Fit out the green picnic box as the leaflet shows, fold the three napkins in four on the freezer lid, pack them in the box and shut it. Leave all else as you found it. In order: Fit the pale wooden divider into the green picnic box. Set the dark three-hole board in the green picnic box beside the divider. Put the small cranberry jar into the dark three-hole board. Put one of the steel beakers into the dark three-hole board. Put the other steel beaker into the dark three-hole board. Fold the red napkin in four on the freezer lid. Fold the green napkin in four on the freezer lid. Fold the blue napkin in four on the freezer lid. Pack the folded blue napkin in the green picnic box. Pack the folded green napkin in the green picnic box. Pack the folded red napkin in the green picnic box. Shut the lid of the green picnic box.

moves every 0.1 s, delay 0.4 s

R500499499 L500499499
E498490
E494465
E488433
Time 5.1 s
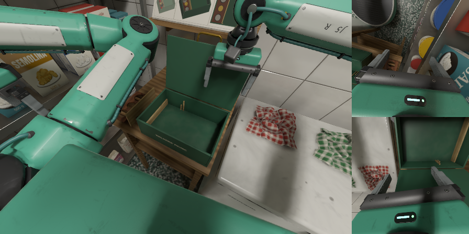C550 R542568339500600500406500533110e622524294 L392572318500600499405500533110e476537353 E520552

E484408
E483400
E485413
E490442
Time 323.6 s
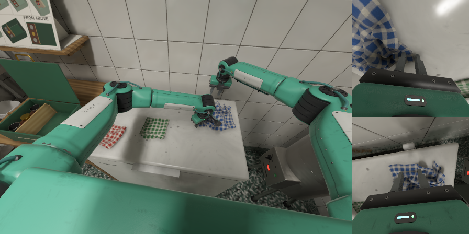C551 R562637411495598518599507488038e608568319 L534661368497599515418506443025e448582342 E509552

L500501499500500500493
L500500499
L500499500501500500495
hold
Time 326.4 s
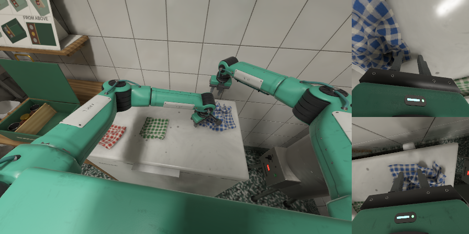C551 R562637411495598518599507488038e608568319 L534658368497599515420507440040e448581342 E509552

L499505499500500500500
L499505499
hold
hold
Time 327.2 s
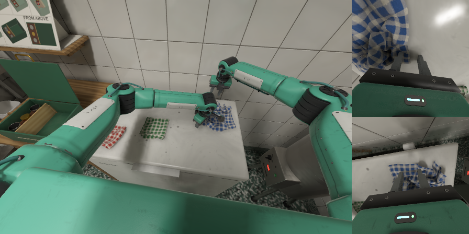C551 R562637411495598518599507488038e608568319 L536661369496599512433507426040e450583342 E509552

hold
L499501499500501500497
hold
L500501500501500500497
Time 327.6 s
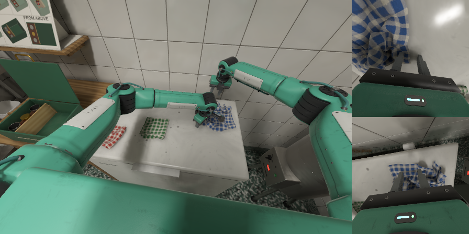C551 R562637411495598518599507488038e608568319 L536661369496599512433506426034e451583342 E509552

hold
L500501500500500499497
hold
L499501500501500499497
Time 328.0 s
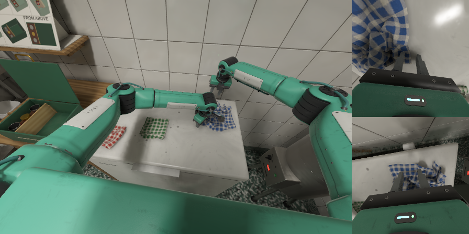C551 R562637411495598518599507488038e608568319 L535661369496599512433506426029e451583342 E509552

hold
L499501500500500500497
hold
L500500499501500500497
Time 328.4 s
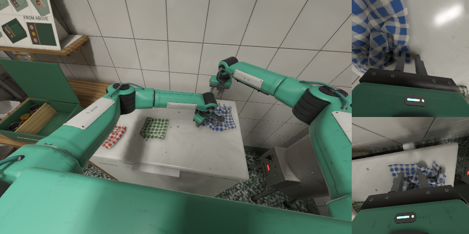C551 R562637411495598518599507488038e608568319 L536661369496599511433506426026e451583342 E509552

hold
L500500499500500500497
hold
L499500499501500499497
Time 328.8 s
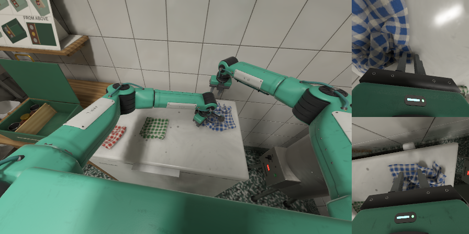C551 R562637411495598518599507488038e608568319 L536661369496599511433506426020e451583342 E509552

hold
L499500499500500500497
hold
L499500499500500500497
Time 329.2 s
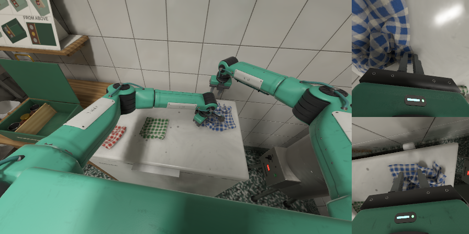C551 R562637411495598518599507488038e608568319 L536661369496599512433506426014e451583342 E509552

hold
hold
hold
hold
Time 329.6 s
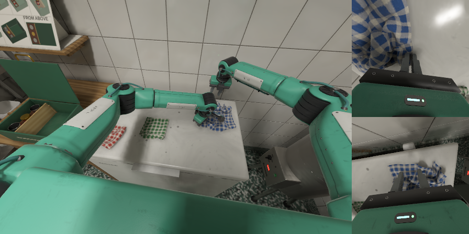C551 R562637411495598518599507488038e608568319 L536661369497599512433507426002e450583342 E509552

L499500499500500500496
hold
hold
L499500499500501500504
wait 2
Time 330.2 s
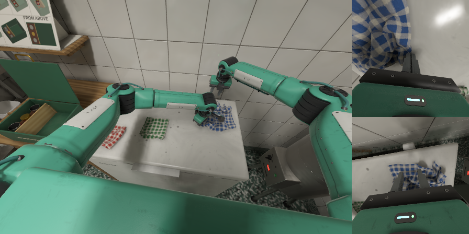C551 R562637411495598518599507488038e608568319 L536661369497599512434507426001e450583342 E509552

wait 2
R497500499 L497494497501499500500
R495501500 L496488496502497501500
R493501500 L496485495502497501500
R492502499 L497485494502497500500
R487505499501500498500 L496490493503496498500
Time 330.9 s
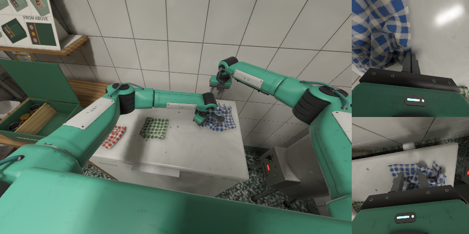C551 R562637411495598518599507488038e608568319 L536661369497599512433507426002e450583342 E509552

R481508500501501496500 L495494491505496496500
R477509501500501495500 L494496490506496495500
R476509501500501495500 L494495491506495496500
R477509501501501495500 L495495491506495496500
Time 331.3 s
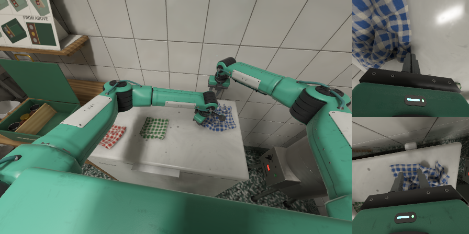C551 R560638411495598518599507488038e606568320 L535655367496599515436509424002e448581342 E509552

R479509501501501495500 L496496490507495496500
R479508501501501495500 L496496490507495496500
R479507501501500496500 L496496491506495496500
R487504500501500498500 L497497494503497497500
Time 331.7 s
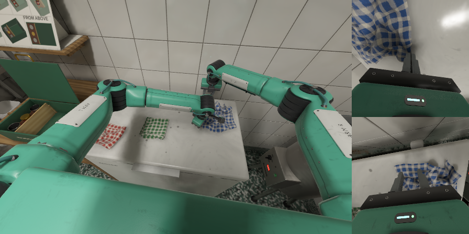C551 R551643412502598518599501487038e597570323 L533653363500597523442519420002e443580343 E509552

R496501499 L499499497501499499500
R501499499500500500500
L501499499
hold
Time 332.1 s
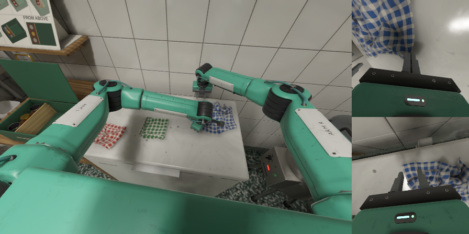C551 R541647413509598519599494486038e586571326 L531652360504594533450531419002e439581343 E509552

hold
hold
R498508499500499500500
R495518500499498500500
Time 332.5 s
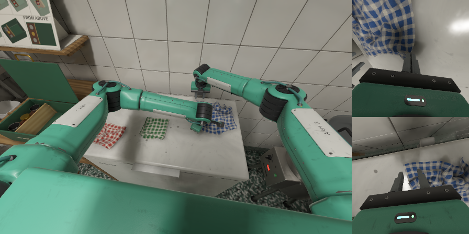C551 R540648413509598520599493486038e585571326 L531652359504594534451532419002e439581342 E509552

R494521500499498500500
R494519500499498500500
R497513499
R499507498
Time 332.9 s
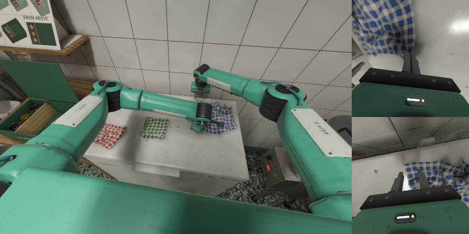C551 R540649413509598520599493486038e584572326 L531651359504594534451532419002e439581343 E509552

R501504498
R501504498
R500502499
hold
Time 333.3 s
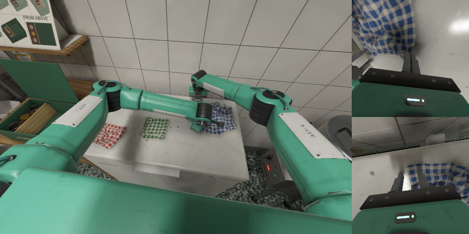C551 R538657413509598518599493489038e578577326 L531651359504594534451531419002e439581342 E509552

hold
hold
R500500498
R500501498
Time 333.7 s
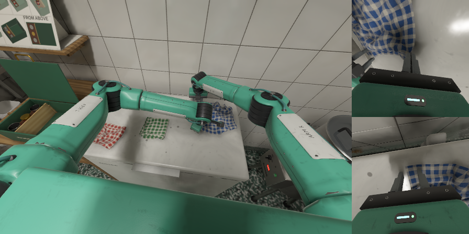C551 R538660413509598518599493489038e577579325 L531651359504594534451532419002e439581343 E509552

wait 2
R500502498500500500497
hold
R500501498500500499497
hold
R500501498500500500497
hold
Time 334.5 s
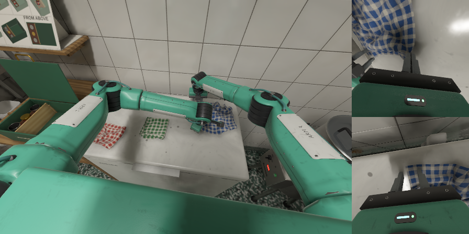C551 R538660414508598518599494489035e578579326 L531651359504594534451532419002e439581343 E509552

R501501499500500500497
hold
R501501499500500499497
hold
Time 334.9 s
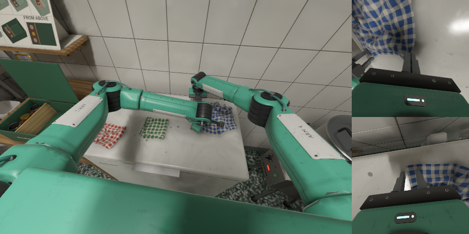C551 R538660414508598519599494489029e578579326 L531651359504594534451532419002e439581343 E509552

R501501499500500500497
hold
R501501498500500499497
hold
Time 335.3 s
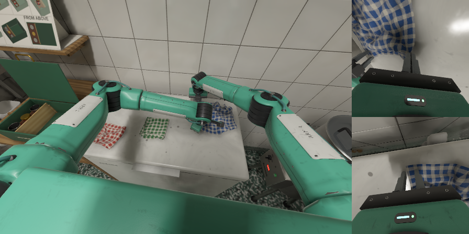C551 R538660414508598518599494489023e578579326 L531651359504594534451532419002e439581343 E509552

R501501498500500500497
hold
R501501499500500499497
hold
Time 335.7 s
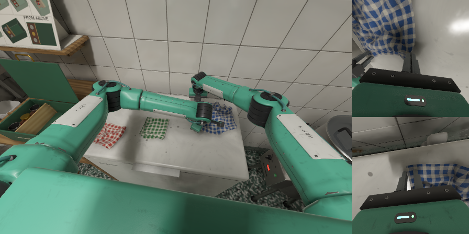C551 R538660414508598518599494489017e577579326 L531651359504594534451532419002e439581343 E509552

R501501499500500500497
hold
R501501498500500500497
hold
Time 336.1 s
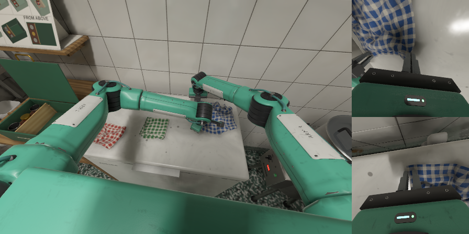C551 R538660414508598518599494489011e577579326 L531651359504594534451532419002e439581343 E509552

hold
hold
hold
hold
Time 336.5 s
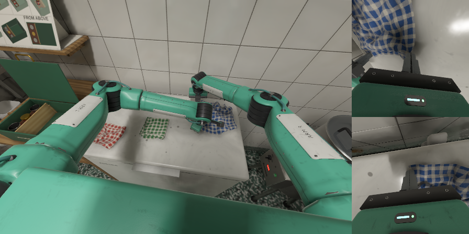C551 R538660414508598518599494489000e577579326 L531651359504594534451532419002e439581343 E509552

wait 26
R500495499
R500490498
R500491498
hold
hold
R500498499
hold
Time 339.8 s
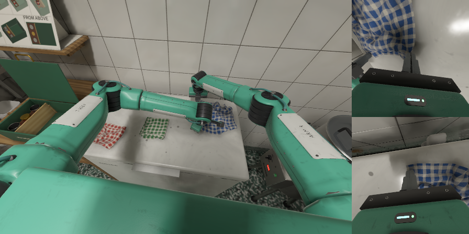C551 R538658413508598518599493489000e578578325 L531651359504594534451531419002e439581342 E509552

hold
R501499498500500501538
R503499498499500502500
R503499498498500503500
R503499498498500503500
R503500498498499502500
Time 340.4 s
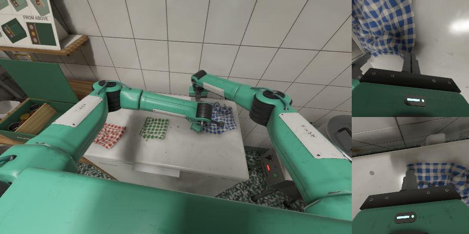C551 R538657413508598518599493489000e579577326 L531651359504594534451532419002e439581342 E509552

R502500497498499502500
R500499497
hold
hold
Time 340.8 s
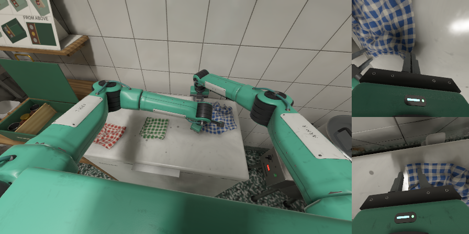C551 R539657413505599516599497490038e580578325 L531651359504594534451532419002e439581342 E509552

R498501501
R496503502
R496504500
R499503499
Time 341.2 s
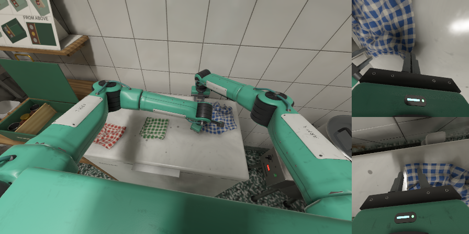C551 R540658413503599514600499490038e580578325 L531651359504594534451531419002e439581342 E509552

R500502499
R500502498
R500501498
hold
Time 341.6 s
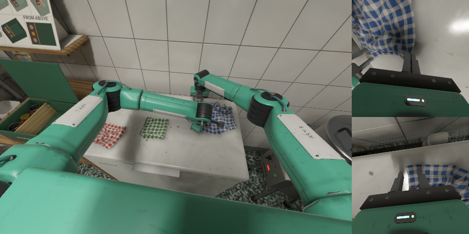C551 R539659414503599514600499491038e577579325 L531651359504594534451531419002e439581342 E509552

hold
R500501498500500501497
R500501498500500501496
hold
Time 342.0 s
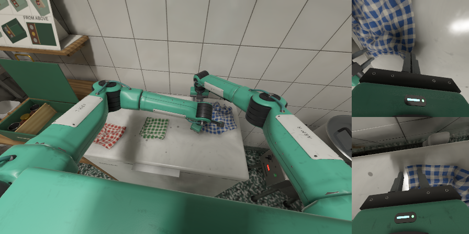C551 R539660414503599514600499490038e576580325 L531651359504594534451532419002e439581343 E509552

R500501498500500500497
hold
R500501498500500500497
hold
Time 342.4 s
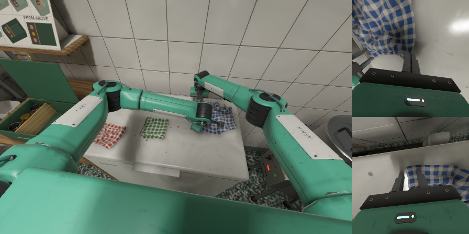C551 R539660414502599514600499491034e576580325 L531651359504594534451532419002e439581343 E509552

R500501498500500500497
hold
R500501498500500501497
hold
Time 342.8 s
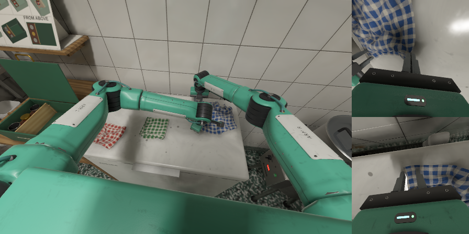C551 R539660414503599514600499491028e576580325 L531651359504594534451532419002e439581343 E509552

R500501498500501500497
hold
R500501498500500500497
hold
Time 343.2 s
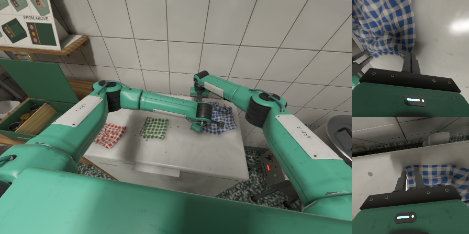C551 R539660414503599514600498491022e576580325 L531651359504594534451532419002e439581343 E509552

R500501498500500500497
hold
R500501498500500500497
hold
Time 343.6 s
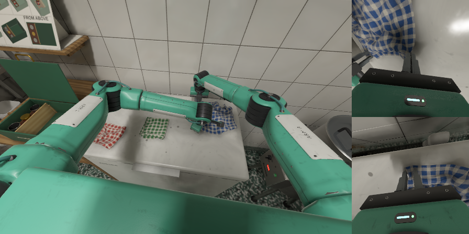C551 R539660414503599514599499490017e576580326 L531651359504594534451532419002e439581343 E509552

R500501498500500501497
hold
R501501498500500500497
hold
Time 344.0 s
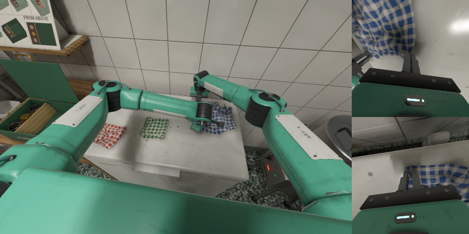C551 R539660414503599513599498490011e576580326 L531651359504594534451532419002e439581343 E509552

hold
hold
hold
hold
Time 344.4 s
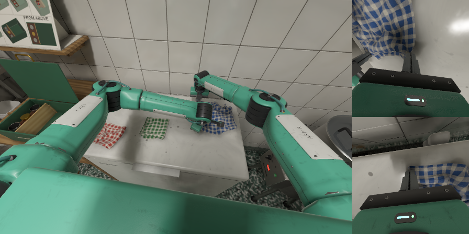C551 R539660414502599513600499490002e576580326 L531651359504594534451532419002e439581343 E509552

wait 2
R500494498501500500500 L499497496
R500487497 L498494493
R500482496501501501500 L497493492
R500482496 L497493491
R500482497501501500500 L498492491
R499482496 L498491492
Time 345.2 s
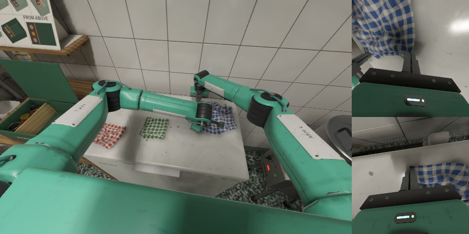C551 R539659414503599514600499490002e577579325 L531651359504594534451531419002e439581343 E509552

R499478493 L497485490499499499500
R497472491500501498500 L496477488499498497500
R497469490500501497500 L496472487499498496500
R496470489500500497500 L495473487498498497500
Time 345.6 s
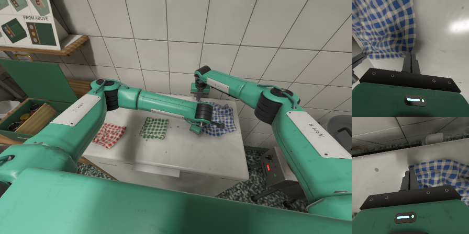C551 R538651413502599516599499489002e582575326 L530648355504594534451532419002e437580343 E509552

R497470489500500497500 L495473487498498497500
R498470490500501497500 L496473487498498497500
R497470490500501498500 L496473487498498497500
R496470490500501498500 L495473487498497497500
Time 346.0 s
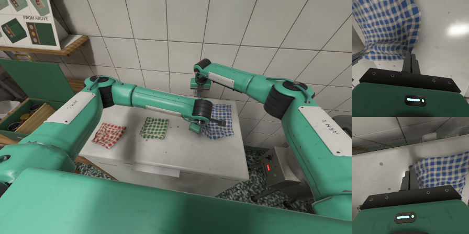C551 R537641410505599516599497488002e587568326 L529639351507594533454532417002e434577343 E509552

R495469490 L494471489499498499500
R493469491500500501500 L492470491499498501500
R493468492 L492470491499498502500
R493468491500500502500 L492469491499498502500
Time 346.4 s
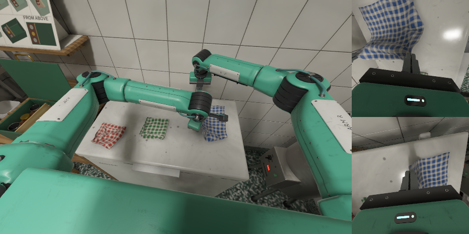C551 R536626405509598516599493487002e591561326 L527626344511595530459532415002e431573344 E509552

R492468491500500502500 L492469491498498502500
R492469491500500502500 L492469491498498502500
R492469492500500502500 L492469491499498502500
R492469491500500502500 L492469491499498502500
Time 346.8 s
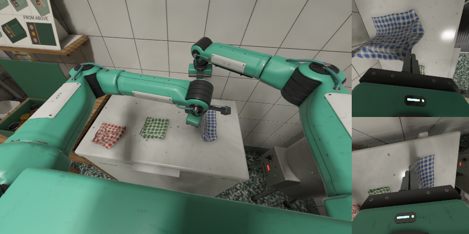C551 R533612402509598517599494487002e593554326 L524613341510595528461530413002e429566345 E509552

R493468491e498493500 L492469491499498502500e497470500
R493468491500500502500e498483499 L492469491499498502500e496463499
R492469492 L492469491499499502500e494460497
R493470492501500502500 L493472491498499502500e495465496
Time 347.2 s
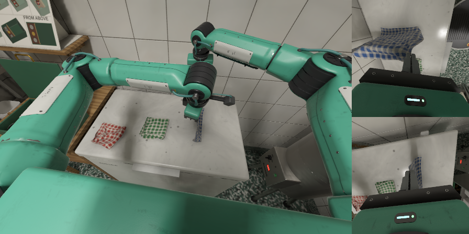C551 R530599398505598517599497487002e594547325 L520599337507596526463527411002e429558346 E509552

R495482494 L495483494499499501500e497482497
L499494498500499500500
hold
hold
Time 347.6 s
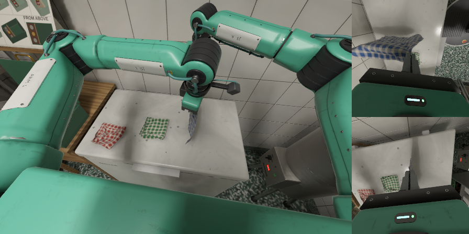C551 R526585395503599517599499487002e594540324 L517585333504597525464524410002e428543345 E509552

hold
hold
R500499497 L500499497
hold
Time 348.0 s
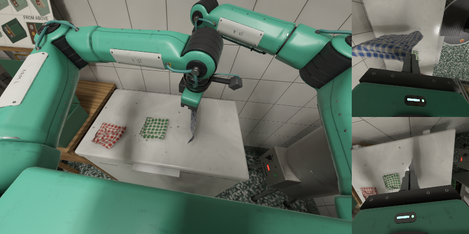C551 R526582394502598517599500487002e595537324 L516582333503597524465524409002e427538344 E509552

R501499499
hold
hold
hold
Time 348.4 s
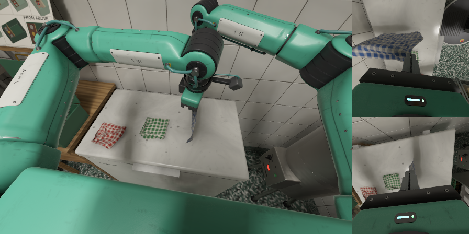C551 R526582394502598517599500487002e595538324 L516582332503597524465524409002e427538344 E509552

hold
hold
hold
hold
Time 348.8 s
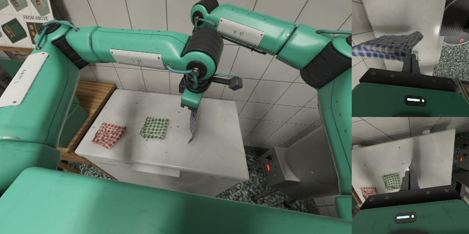C551 R526582394502598517599500487002e595538324 L516582332503597524465524409002e427538344 E509552

hold
hold
hold
hold
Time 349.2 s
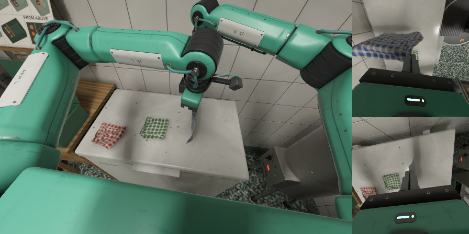C551 R526582394502598517599500487002e595538324 L516582332503597524465524409002e427538344 E509552

hold
hold
R495508499500500502500 L495508498500500502500
R490516499501500505500 L490516498501500505500
